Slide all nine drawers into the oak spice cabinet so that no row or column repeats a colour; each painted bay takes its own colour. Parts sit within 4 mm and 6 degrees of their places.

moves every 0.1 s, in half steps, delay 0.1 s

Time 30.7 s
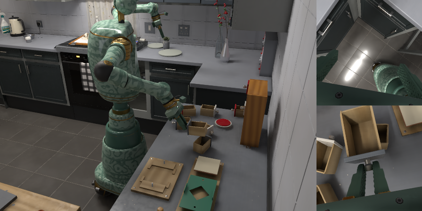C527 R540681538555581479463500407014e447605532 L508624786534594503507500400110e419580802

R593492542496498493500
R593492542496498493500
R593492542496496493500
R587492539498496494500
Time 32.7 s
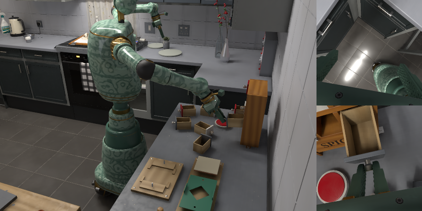C527 R585678547557580480466500406014e490606543 L508624786534594503507500400110e419580802

R538480486508500519500
R547484484506500513500
R553490482502500509500
R547496484
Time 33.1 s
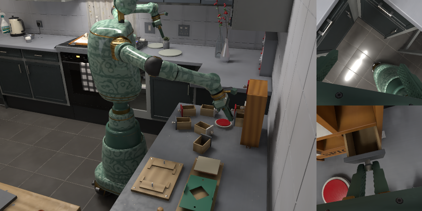C527 R595675544547587484466501406014e500605550 L508624786534594503507500400110e419580802

R537498488
R524500491
R513498494
R506498495
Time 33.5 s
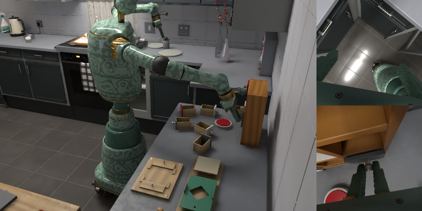C527 R601675542547587483466500406014e506607555 L508624786534594503507500400110e419580802

R503498497
hold
hold
R502500499500500500522
R502500499500500500530
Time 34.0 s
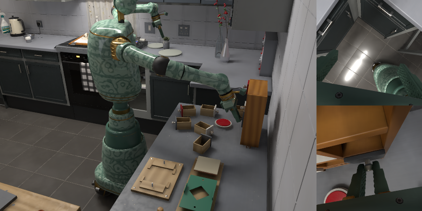C527 R601675542547587483466500406019e506607555 L507624786534594502507500400110e419580802

hold
hold
R497498500
R493498501
